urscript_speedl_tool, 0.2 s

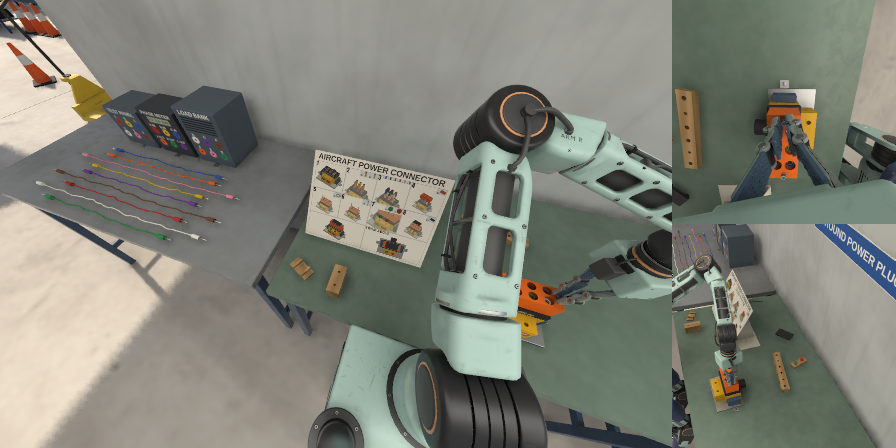R 557 543 179, 0 100 0, -6 0 -100, 8. Base. Camera 698, 0 81 59, 100 0 0

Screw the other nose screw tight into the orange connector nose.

speedl(in_tool([0.000, 0.000, 0.000, 0.00, 0.00, 0.04]), a=5)
rq_move(255)
set_base([0.000, 0.000, 0.00])
